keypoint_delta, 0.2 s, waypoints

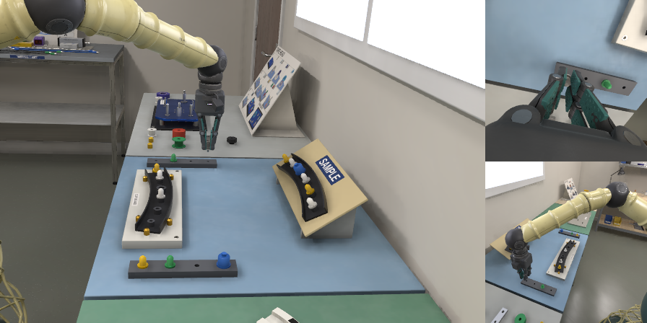R -72 456 1383, 0 100 0, -100 0 -7, 10. Camera 1391, 2 35 94, 100 -6 0

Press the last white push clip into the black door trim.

R493469466493501499502500500
